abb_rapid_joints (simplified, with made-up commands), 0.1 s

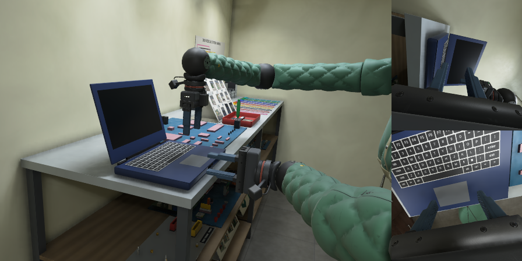R joints 86 16 -83 95 -94 96 -101, 741 133 128, 0 0 -100, 1 -100 0, 80. L joints 59 71 -96 142 -38 -76 13, 616 287 76, 100 1 0, 0 1 100, 36. Torso joints 597. Base. Camera 391 999 343, 35 -91 -23, -93 -37 6
T_ROB_R: MoveAbsJ [85.6,15.6,-82.9,95.1,-94.3,95.8,-101.5], v10, fine, tool0;
T_ROB_R: g_MoveTo 80.5;
T_ROB_L: MoveAbsJ [58.7,70.9,-95.8,141.7,-38.4,-76.2,13.4], v10, fine, tool0;
T_ROB_L: g_MoveTo 35.6;
Set_torso [596.6];
Set_base [0.0,0.0,0.0];

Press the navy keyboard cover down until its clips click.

T_ROB_R: MoveAbsJ [87.9,17.2,-80.9,97.4,-91.3,98.4,-100.5], v300, fine, tool0;
T_ROB_R: g_MoveTo 80.3;
T_ROB_L: MoveAbsJ [59.4,79.5,-94.0,140.8,-38.2,-67.5,18.1], v400, fine, tool0;
T_ROB_L: g_MoveTo 75.6;
Set_base [0.1,0.1,0.0];
